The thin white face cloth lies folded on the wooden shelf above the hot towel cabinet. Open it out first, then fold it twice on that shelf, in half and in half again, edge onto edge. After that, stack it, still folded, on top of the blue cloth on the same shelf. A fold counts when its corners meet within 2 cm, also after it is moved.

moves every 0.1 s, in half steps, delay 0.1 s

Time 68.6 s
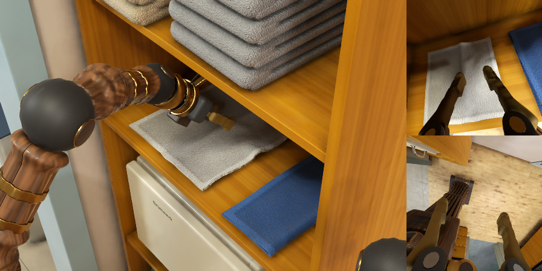C542 R543684336500600500563500422100e510611265 L498698479553574542563499422037e440620390

L473496496e522522519
Le532528520
hold
hold
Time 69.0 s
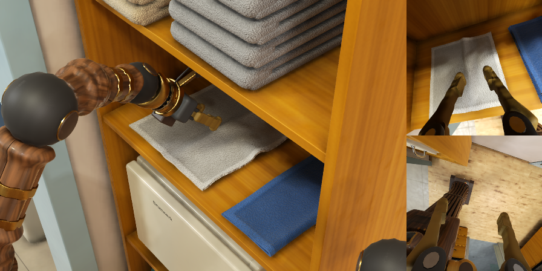C542 R543685336500600500563500422100e510612265 L496698478553574542563499422037e439619390

hold
hold
L499526465500502500500
L502552432498504501500
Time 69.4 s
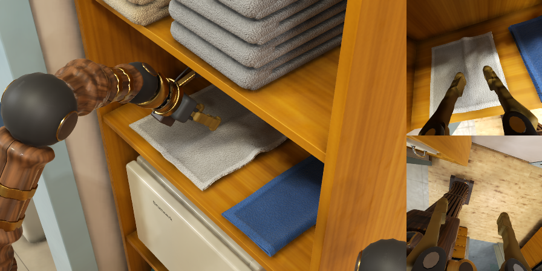C542 R543685336500600500563500422100e510612265 L496699478553574542562499422037e439619390

L502576404497504502500e515512512
L501584395496506505500
L504582410
L504578433498504504500
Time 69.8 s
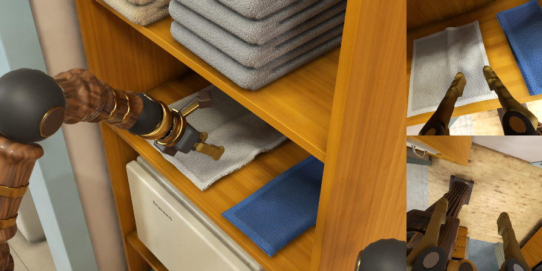C542 R543685336500600500563500422100e510612265 L497709465553575539560499420037e435617389

L504566462
L503558479498502501500
L501540487
hold
